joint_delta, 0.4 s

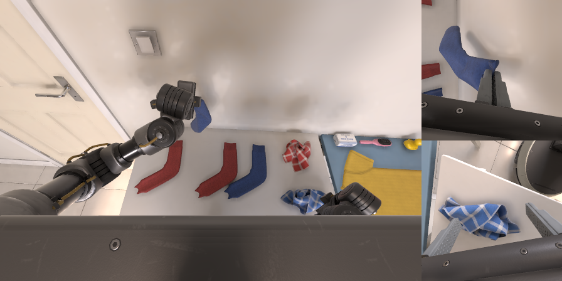R joints -15 -8 36 117 12 -101 -80, 235 -421 862, 0 0 -100, -51 86 0, 110. L joints 36 13 -60 114 41 -94 104, 574 66 1112, 69 -11 -71, 70 -11 70, 4. Torso joints 930. Base. Head 0 60. Camera 117 0 1609, 50 0 -87, 0 -100 0

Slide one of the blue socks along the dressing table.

R501499503500500499497500 L503500496499500499504496 B500500448
